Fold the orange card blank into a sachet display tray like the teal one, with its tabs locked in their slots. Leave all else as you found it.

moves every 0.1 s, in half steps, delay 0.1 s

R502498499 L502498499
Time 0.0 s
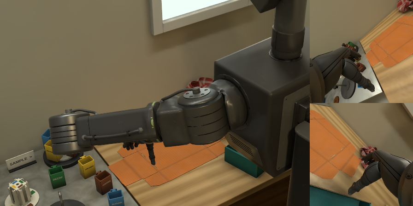C534 R551761622500600500443500582081t513490603i518589604m503590605r489590602l476588586e618718550 L475745554500600500557500418081t513510603i518411604m503410605r489410602l476412586e441669484

Lm500501500
Li498500500m500516499r500509501l500502501
Li497500500m500537488r500536496l502520506
Li496500500m501546468r502553473l505545497
L500500497i497500500m502534464r502543457l506551473
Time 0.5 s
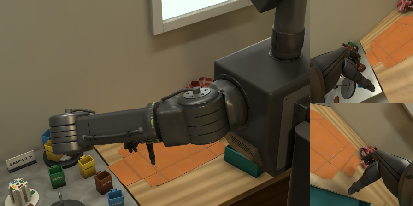C534 R551761622500600500443500582081t513490603i518589604m503590605r489590602l476588586e618718550 L475744554500600500557500418072t513510603i515411604m503440598r489436601l478426591e441669484

Lm501515474r502519463l503531461
Ll501509472
Lm500501494l500500487
Lr500499496l501500495
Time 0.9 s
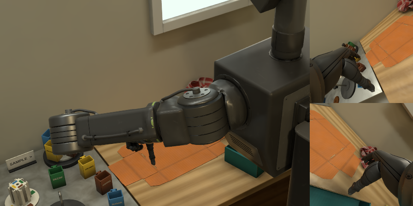C534 R551761622500600500443500582081t513490603i518589604m503590605r489590602l476588586e618718550 L475745554500600500557500418060t513511603i513411604m505464565r491467559l482468553e441669484

Rm500499500
Ri498500500m500484499r500491501l500498501
Ri496500500m500463488r500464495l502480506
Ri496500500m501454468r502447472l505455497
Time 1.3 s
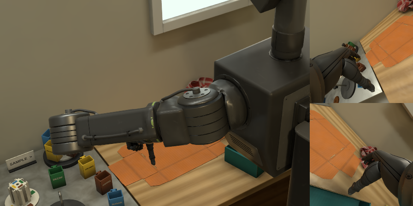C534 R551761622500600500443500582081t513490603i517589604m503579605r489583603l477586587e618718550 L475745554500600500557500418061t513511603i513411604m505464563r491466556l482468550e441669484

Ri497500500m502466463r502458456l506449473
Rl503469461
Rr501497483l502491469
Rm500499495l500500489
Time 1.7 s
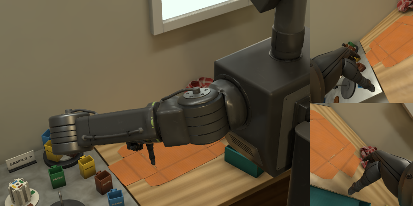C534 R551761622500600500443500582060t513489603i513589604m505537566r491533560l482532554e618718550 L475745554500600500557500418061t513511603i513411604m505464563r491466556l482468550e441669484

Rm500500496r500501496l501500496
R496496498
R480488497501500504500l500501498
R454470495501498512500r500500499e482498516
